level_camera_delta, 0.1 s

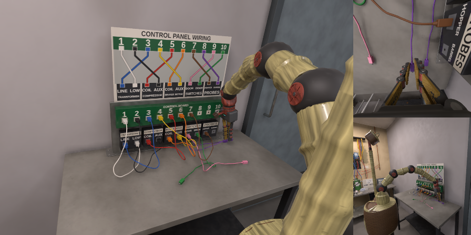R 342 538 1017, 20 98 9, -37 -1 93, 13. Base. Camera 612, 3 40 92, 100 -8 0

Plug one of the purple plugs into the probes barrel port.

R490435479499488500487 B500500500
